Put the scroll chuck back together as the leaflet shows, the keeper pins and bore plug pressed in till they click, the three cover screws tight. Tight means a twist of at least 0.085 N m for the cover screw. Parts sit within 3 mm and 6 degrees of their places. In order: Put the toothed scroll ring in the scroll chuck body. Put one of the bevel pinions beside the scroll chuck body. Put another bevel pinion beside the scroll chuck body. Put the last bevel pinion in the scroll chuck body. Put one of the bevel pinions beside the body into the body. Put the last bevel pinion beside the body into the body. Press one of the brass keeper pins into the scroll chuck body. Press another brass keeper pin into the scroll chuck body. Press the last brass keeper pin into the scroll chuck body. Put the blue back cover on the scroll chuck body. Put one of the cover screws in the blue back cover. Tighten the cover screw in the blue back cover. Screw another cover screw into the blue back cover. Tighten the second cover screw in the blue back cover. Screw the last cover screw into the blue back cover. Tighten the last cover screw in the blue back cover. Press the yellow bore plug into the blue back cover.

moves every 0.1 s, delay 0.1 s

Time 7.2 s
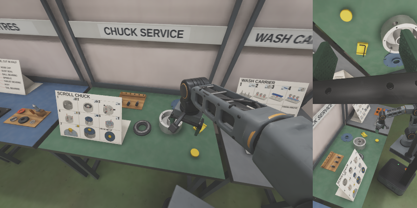C544 R528607324499600500413499549094e548538243 E529544

hold
R500497500
R500490500e500491500
R500482500e500482500
R500476500e500477500
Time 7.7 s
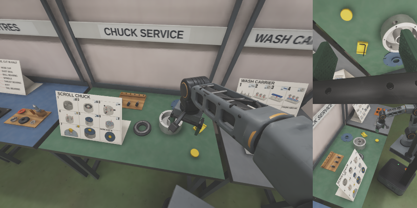C544 R528606324499600500413499549094e548539243 E529544

R500477500e500478500
R500481500e500478500
R500490500e500486501
hold
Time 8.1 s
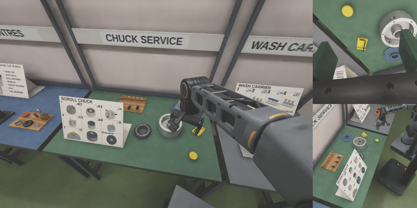C544 R528607324499600500413499549094e548539243 E529544

hold
hold
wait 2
B500500502
B500500507
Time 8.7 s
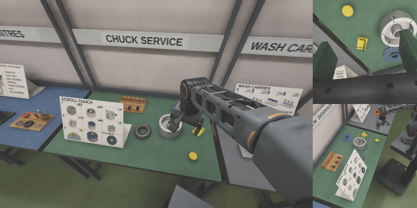C544 R528607324499600500413499549094e548538243 E529544

B500500514
B500500521
B500500527
B500500534
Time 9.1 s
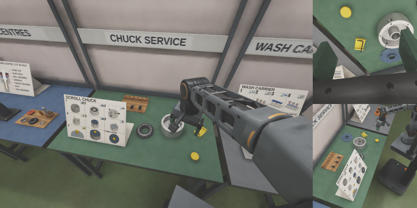C544 R528607324499600500413499549094e548538243 E529544

B500500540
B500500545
B500500551
R499500500 B500500556
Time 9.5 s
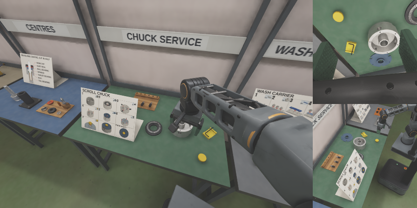C544 R528607324499600500413499549094e548538243 E529544

B500500561
B500500566
B500500570
B500500573
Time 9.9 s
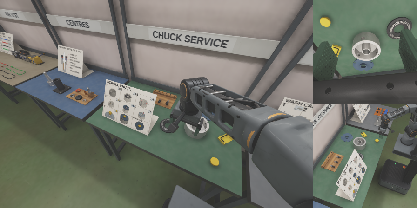C544 R528607324499600500413499549094e548538243 E529544

B500500577
B500500580
R500500499 B500500583
B500500585
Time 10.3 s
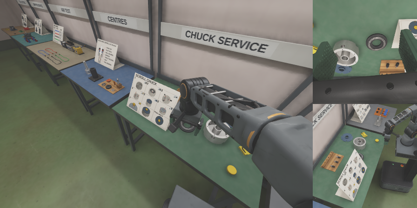C544 R528607324499600500413499549094e548538243 E529544

B500500587
B500500589
B500500590
B500500590
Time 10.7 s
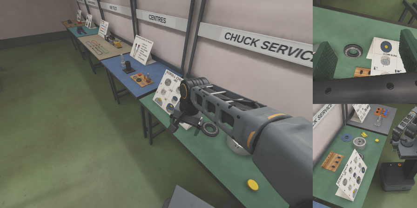C544 R528607324499600500413499549094e548538243 E529544

B500500589
B500500588
B500500587
B500500586
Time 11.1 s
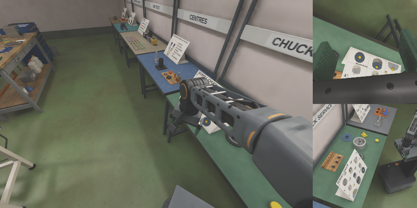C544 R528607324499600500413499549094e548538243 E529544

B500500583
B500500581
B500500577
B500500573
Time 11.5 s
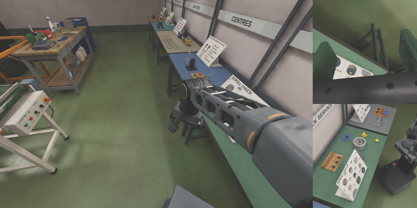C544 R528607324499600500413499549094e548538243 E529544

B500500569
B500500565
B500500561
B500500555
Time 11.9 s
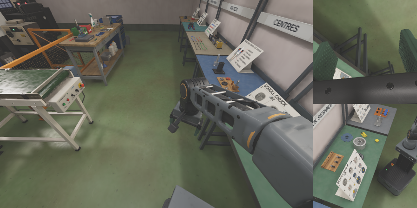C544 R528607324499600500413499549094e548538243 E529544

B500500549
B500500543
R501500500 B500500538
B500500532
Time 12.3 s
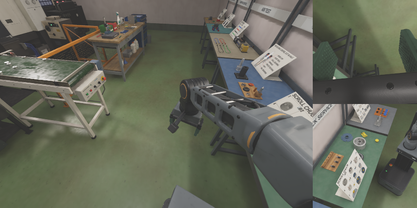C544 R528607324499600500413499549094e548538243 E529544

B500500525
B500500518
B500500512
R501500501
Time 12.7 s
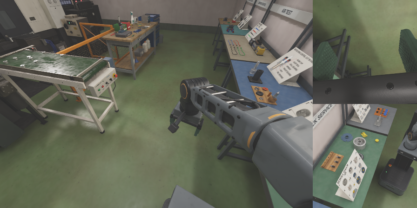C544 R528607324499600500413499549094e548538243 E529544

B505500497
B514500487
R501500501 B527499475
B539499463
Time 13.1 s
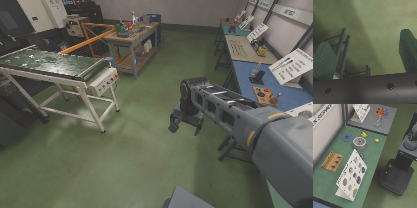C544 R528607324499600500413499549094e549538245 E529544

R502500501 B549498455
B557497448
B563497442
R502500501 B567496441
